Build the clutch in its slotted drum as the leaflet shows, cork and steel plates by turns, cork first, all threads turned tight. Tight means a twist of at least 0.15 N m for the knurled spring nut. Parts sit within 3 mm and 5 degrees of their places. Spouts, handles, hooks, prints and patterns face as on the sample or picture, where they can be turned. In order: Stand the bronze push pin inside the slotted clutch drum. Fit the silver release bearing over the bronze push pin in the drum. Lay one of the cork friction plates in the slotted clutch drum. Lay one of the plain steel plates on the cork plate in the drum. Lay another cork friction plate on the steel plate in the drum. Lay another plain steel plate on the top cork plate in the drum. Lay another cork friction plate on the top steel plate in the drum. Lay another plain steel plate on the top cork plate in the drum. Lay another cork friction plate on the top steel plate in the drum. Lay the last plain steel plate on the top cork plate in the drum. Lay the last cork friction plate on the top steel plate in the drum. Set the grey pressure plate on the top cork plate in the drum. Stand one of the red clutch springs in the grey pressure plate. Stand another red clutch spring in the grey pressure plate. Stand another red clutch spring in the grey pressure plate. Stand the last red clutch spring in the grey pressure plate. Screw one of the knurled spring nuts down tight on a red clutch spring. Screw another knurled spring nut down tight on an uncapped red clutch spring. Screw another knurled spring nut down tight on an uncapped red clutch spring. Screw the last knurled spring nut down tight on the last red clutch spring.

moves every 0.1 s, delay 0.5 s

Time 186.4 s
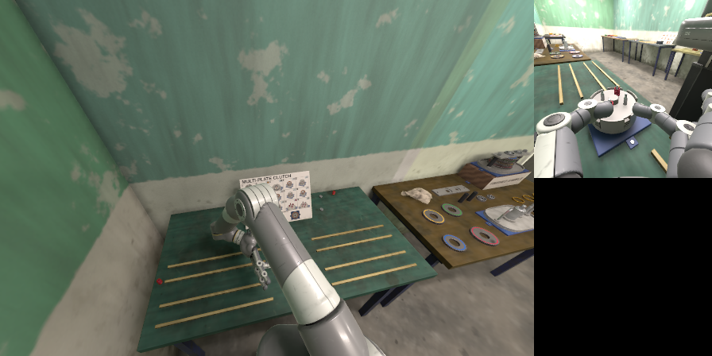C539 R504686350591525467465501406028t500473658i530624657m500525660r470624657e489591336

R448505493506500516500e499500500
R448506494507500516500
R448506494507501516500
R447506493506501516500
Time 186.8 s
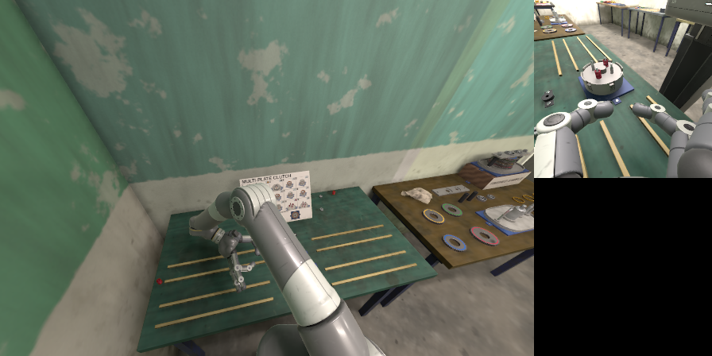C539 R483688347584545469464502407028t500473658i530624657m500525660r470624657e488589334

R448506493506501516500
R448505493507501516500e496503499
R447506494507501517500
R448507494506501517500
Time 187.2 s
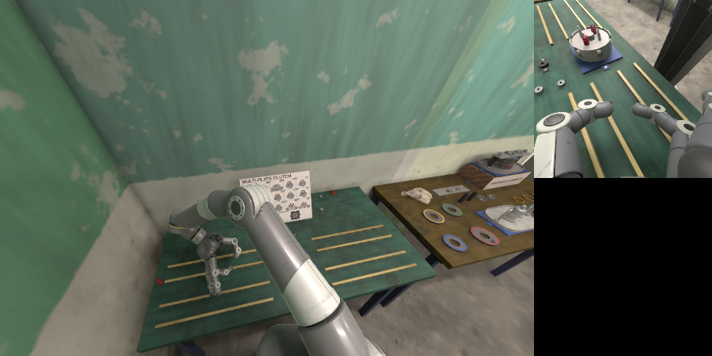C539 R460691345571566474463503407028t500473658i530624657m500525660r470624657e486588333

R448506493506501516500
R448506493506501516500
R447507494506500517500
R448507494507500517500e494508498
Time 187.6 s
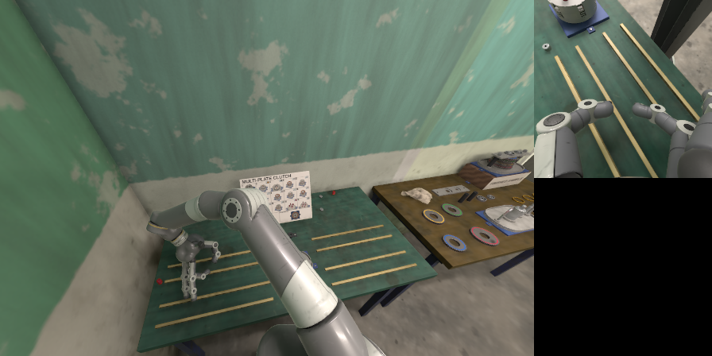C539 R436693341554582480461503408028t500473658i530624657m500525660r470624657e483590331

R450507494506501516500
R454506494505501515500
R462505495505501513500
R470505496504500510500
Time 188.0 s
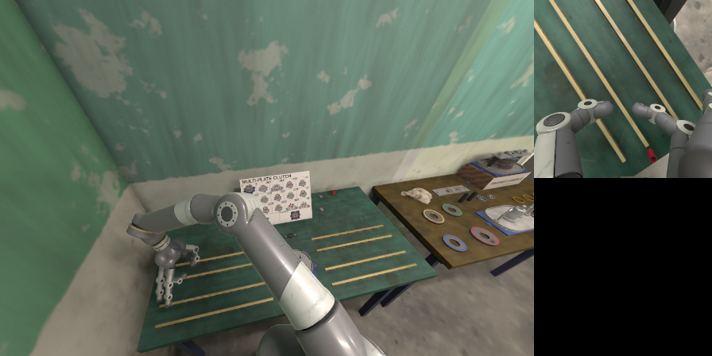C539 R410696338530595489459502409028t500473658i530624657m500525660r470624657e478592328

R480504498503500507500
R488503499502500505500
R495501500
hold
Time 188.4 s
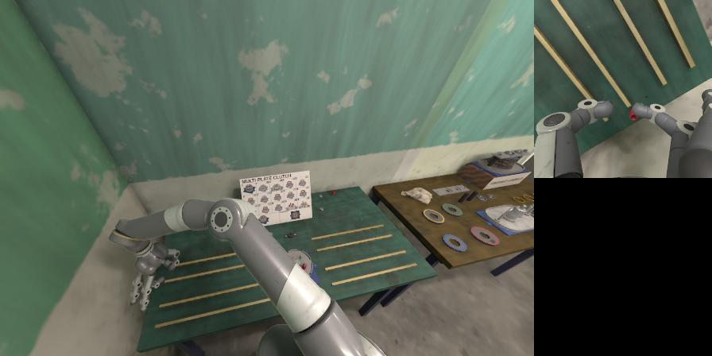C539 R391698336512599496458501409028t500473658i530624657m500525660r470624657e475595327

hold
hold
hold
hold
